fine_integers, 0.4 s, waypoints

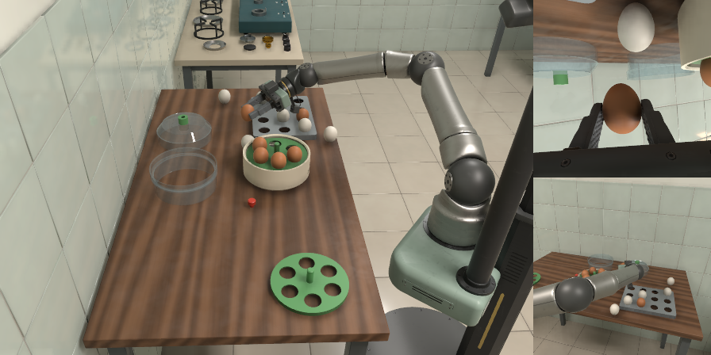R 711 51 128, 38 86 -34, -92 40 -1, 43. Base. Camera -155 1086 872, 49 -64 -60, -79 -61 0
71135,5146,12783,-10971,16681,7536,4305,0,0,0

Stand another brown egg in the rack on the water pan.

59017,7241,15127,-14550,14663,10138,4145,-12,8,2
